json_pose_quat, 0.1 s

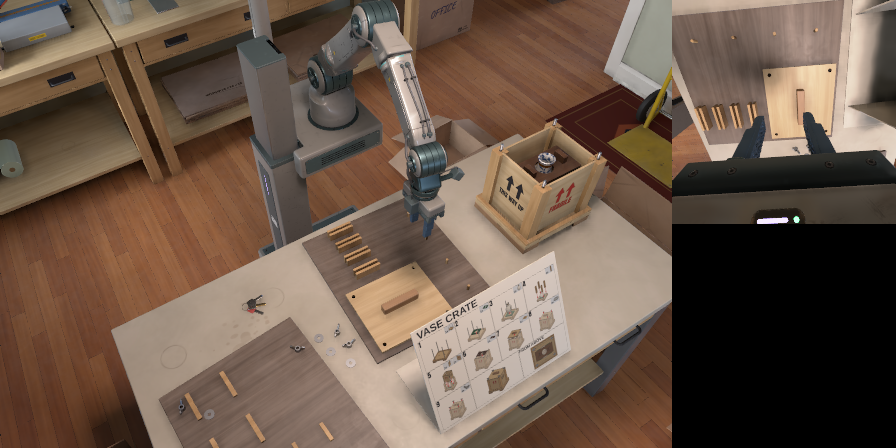R -6 -566 276, -1 0 -100, -3 -100 0, 46. Base. Camera -588 -1260 1361, 28 57 -77, 87 -50 -5
{"arm": {"position": [-0.006, -0.566, 0.276], "rotation": [0.001, 1.000, -0.013, -0.003], "gripper": 0.046}, "base": [0.000, 0.000, 0.000]}

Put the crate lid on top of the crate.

{"arm": {"position": [-0.055, -0.585, 0.271], "rotation": [0.001, 1.000, -0.016, -0.005]}}
